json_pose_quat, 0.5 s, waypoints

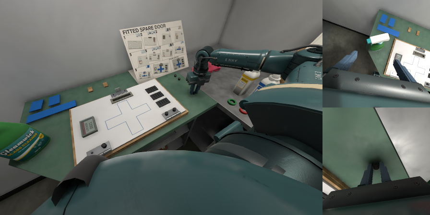R 405 -450 3, -1 0 -100, -32 -95 0, 20. L 396 302 309, 46 7 -88, 14 -99 -1, 105. Base. Head -31 49. Camera 96 -40 420, 56 -34 -76, -52 -86 0
{"right": {"position": [0.405, -0.450, 0.003], "rotation": [0.002, 0.987, -0.163, -0.004], "gripper": 0.020}, "left": {"position": [0.396, 0.302, 0.309], "rotation": [0.020, -0.968, -0.066, -0.239], "gripper": 0.105}, "base": [0.000, 0.000, 0.000], "head": [-0.544, 0.863]}

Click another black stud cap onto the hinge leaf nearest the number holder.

{"right": {"position": [0.405, -0.448, 0.017], "gripper": 0.000}}
